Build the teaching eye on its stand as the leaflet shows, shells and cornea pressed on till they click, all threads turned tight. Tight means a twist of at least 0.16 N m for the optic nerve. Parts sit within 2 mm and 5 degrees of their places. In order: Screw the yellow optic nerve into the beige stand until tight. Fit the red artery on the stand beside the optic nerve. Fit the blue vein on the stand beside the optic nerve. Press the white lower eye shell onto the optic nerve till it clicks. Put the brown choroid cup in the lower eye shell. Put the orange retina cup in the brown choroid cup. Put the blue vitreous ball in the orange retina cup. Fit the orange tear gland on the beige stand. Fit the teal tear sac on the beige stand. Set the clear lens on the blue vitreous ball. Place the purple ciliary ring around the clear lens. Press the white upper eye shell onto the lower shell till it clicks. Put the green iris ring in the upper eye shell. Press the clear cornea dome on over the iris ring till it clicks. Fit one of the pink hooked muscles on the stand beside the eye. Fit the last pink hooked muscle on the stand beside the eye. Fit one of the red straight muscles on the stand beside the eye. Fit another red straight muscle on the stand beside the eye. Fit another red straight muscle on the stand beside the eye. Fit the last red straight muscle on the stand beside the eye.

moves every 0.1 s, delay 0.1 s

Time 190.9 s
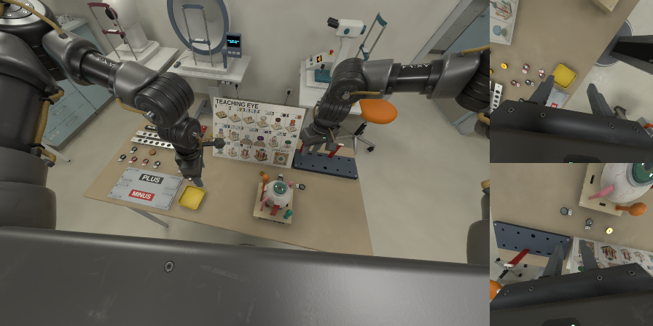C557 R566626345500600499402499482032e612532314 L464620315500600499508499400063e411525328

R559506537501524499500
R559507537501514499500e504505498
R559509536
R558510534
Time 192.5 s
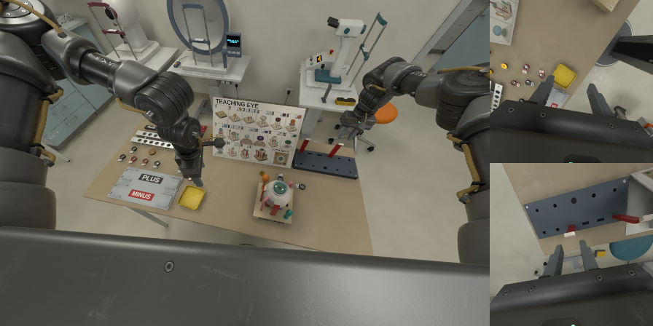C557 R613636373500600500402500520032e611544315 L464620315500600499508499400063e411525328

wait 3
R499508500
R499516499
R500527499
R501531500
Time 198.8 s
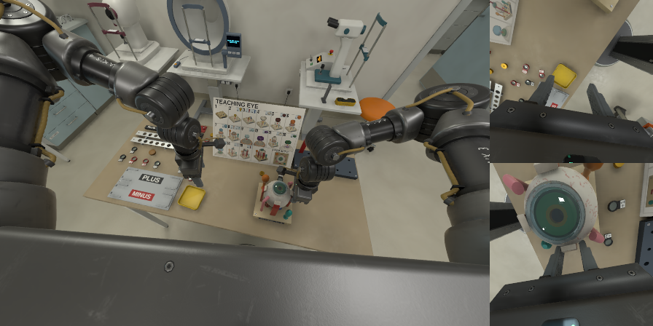C557 R549649308496600502520499598032e606555317 L464620315500600499508499400063e411525328

R500497499
R500491499
R500482500
R501473500
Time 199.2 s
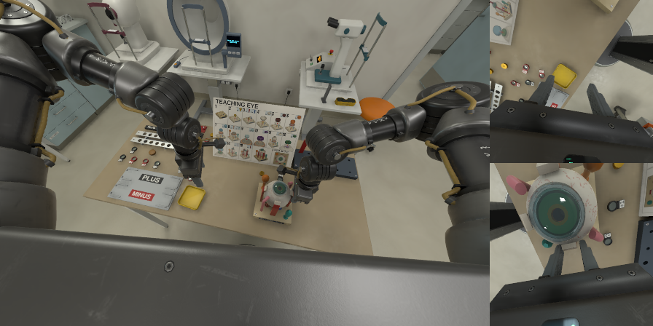C557 R549647307496600502520499598032e606554317 L464620315500600499508499400063e411525328

R505470505500498500500
R511476518500493500500
R517484533501486500500
R522491548502475499500e521487489
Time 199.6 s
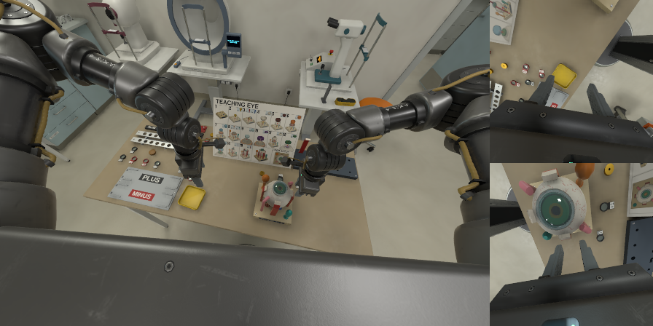C557 R552637312495600502514499599032e609545316 L464620315500600499508499400063e411525328

R525495557502464499525e516489491
R526498561502457499500e510490494
R525498561503454499500e505490497
R524500561504453500500e497492501
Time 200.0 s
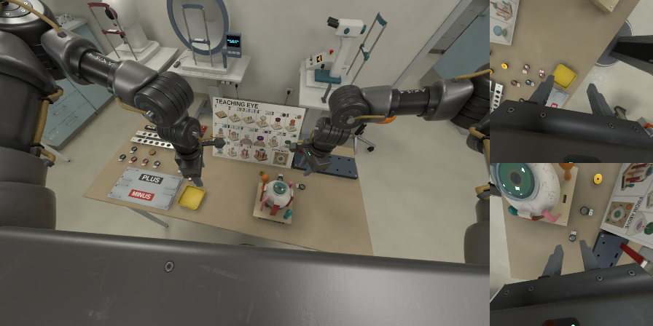C557 R560635333495600502469497595040e615541313 L464620315500600499508499400063e411525328

R524499561504452500500
R524498561504452501500
R524498561504454501500
R523498561503459501500
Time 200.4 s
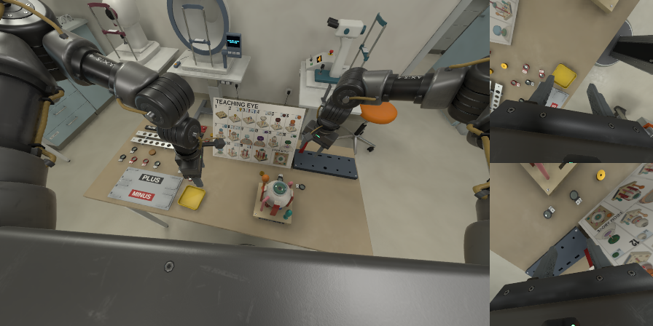C557 R569634356493600502419493559057e613538314 L464620315500600499508499400063e411525328

R521499558503466501500
R517501550502477501500
R513505538502487500500
R507508522
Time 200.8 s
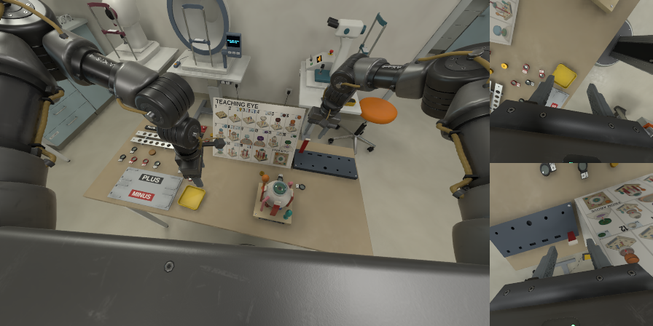C557 R577634376490599501403490522057e602539319 L464620315500600499508499400063e411525328

R503509509
hold
hold
R500500500500500500500
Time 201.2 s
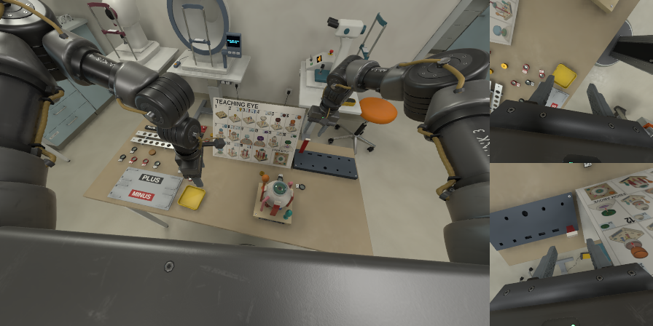C557 R578637380491600502402490520057e595542321 L464620315500600499508499400063e411525328

R500500500
hold
hold
hold
hold
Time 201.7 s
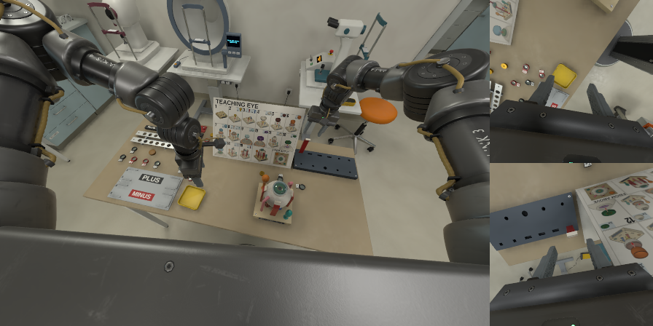C557 R578637380490600502402490520057e595542321 L464620315500600499508499400063e411525328

R501500500
hold
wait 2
R500508500
R500517500
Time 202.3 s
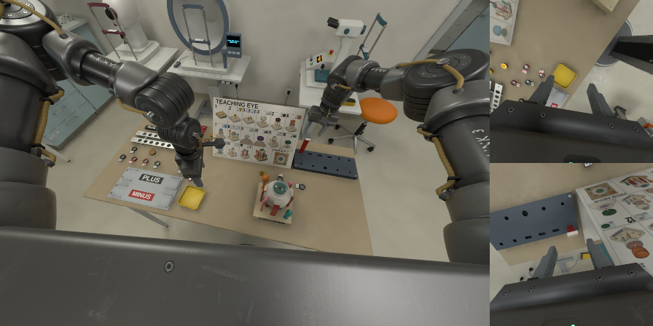C557 R579637380490600502402490520057e595543321 L464620315500600499508499400063e411525328

R500528499
R500532500
R500528500
R500520500500500500460
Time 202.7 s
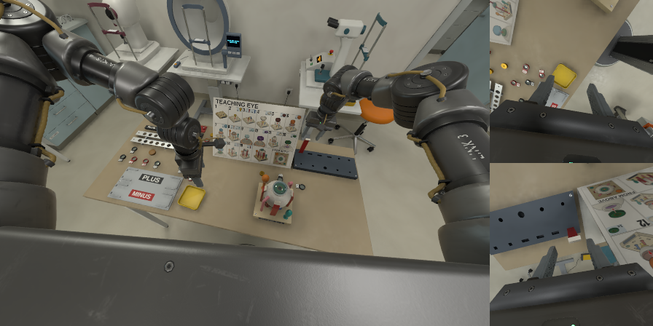C557 R579645380490600502402490520057e593549322 L464620315500600499508499400063e411525328

R500509500501500500460
R500503500501500500460
R500500499500500500462
hold
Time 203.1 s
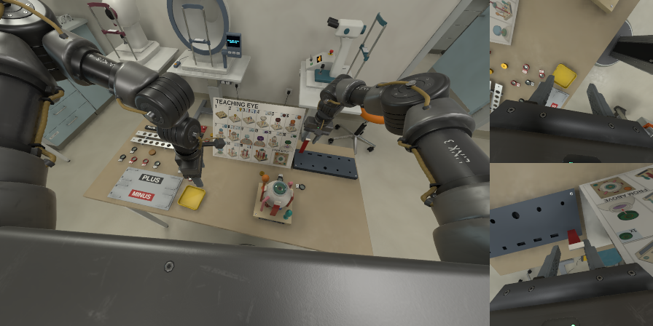C557 R579651380490600502402490520037e592553322 L464620315500600499508499400063e411525328

hold
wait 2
R500499500
R500492500
R500482499
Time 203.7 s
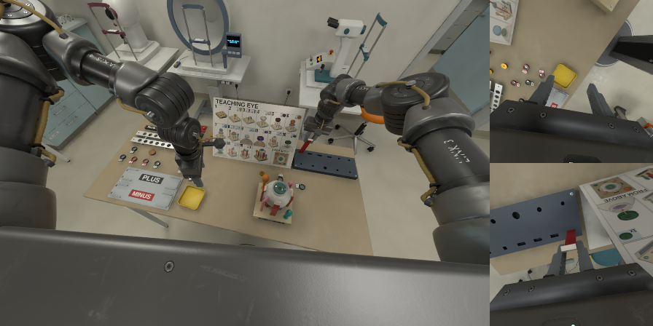C557 R579651380490600502402490520022e592553322 L464620315500600499508499400063e411525328

R499466497
R498454492
R494465481
R489482471499500499500
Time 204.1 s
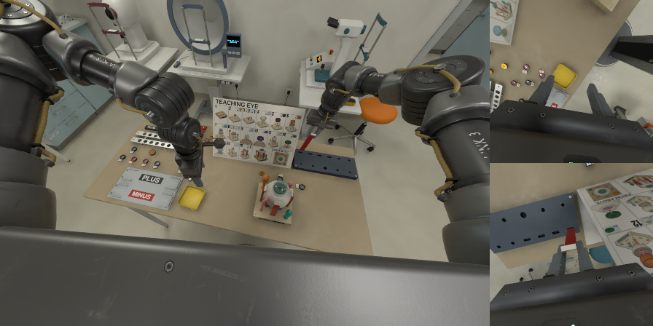C557 R578638379491600502402490520022e596545321 L464620315500600499508499400063e411525328

R478499460
R469508452498500498500
R460509448497500497500
R455506447497500497500
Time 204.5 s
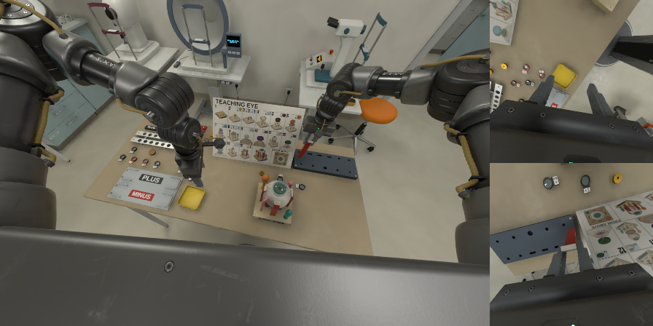C557 R569638363493600501402493520022e605540317 L464620315500600499508499400063e410525328

R453502448497500497500
R452502448497500497500
R453501448497500497500
R456501450498500498500
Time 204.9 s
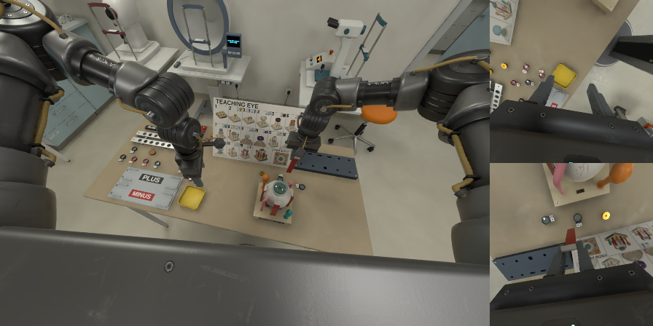C557 R552639344497600498402498520022e603541319 L464620315500600499508499400063e411525328

R462503455
R469506463e476506508
R481510477499500499500
R491511489
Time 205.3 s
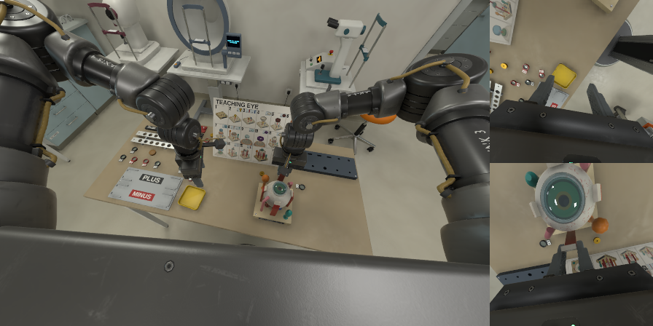C557 R539642327499600497402500520022e594545322 L464622315500600499508499400063e411527328

hold
R500503500
hold
hold
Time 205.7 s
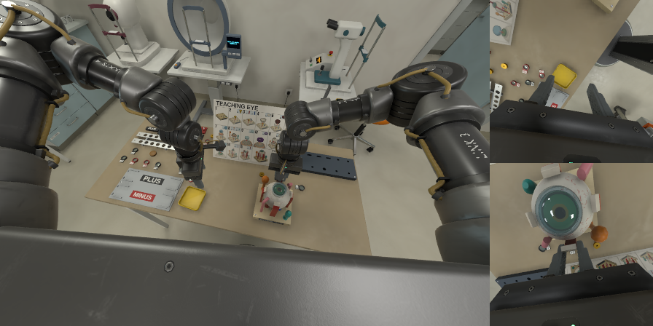C557 R537646326500600496402500520022e591548323 L464623315500600499508499400063e411528328

hold
R499500500500500501500
R500503501500499501500
R500505501
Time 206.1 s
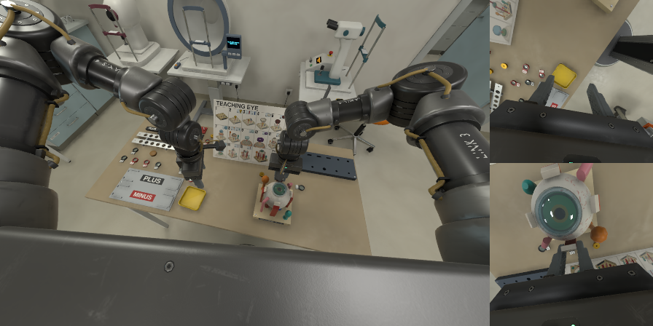C557 R537646326499600496402500520022e591548323 L464623315500600499508499400063e411528329

R501506500
R500506499
R500506499
R500506500
